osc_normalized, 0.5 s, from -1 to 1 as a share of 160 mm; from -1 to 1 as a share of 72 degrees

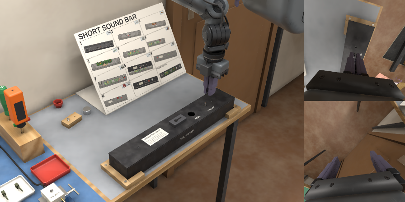R 581 -331 237, 0 0 -100, 36 93 0, 94. L 252 70 115, 0 0 -100, -94 -34 0, 8. Base. Camera -614 724 835, 73 -37 -58, -45 -89 0

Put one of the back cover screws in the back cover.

[0.000, 0.000, 0.000, 0.000, 0.000, 0.000, -1.00, -0.002, -0.037, -0.140, 0.004, -0.001, -0.032, 1.00, 0.000, 0.000, 0.000]
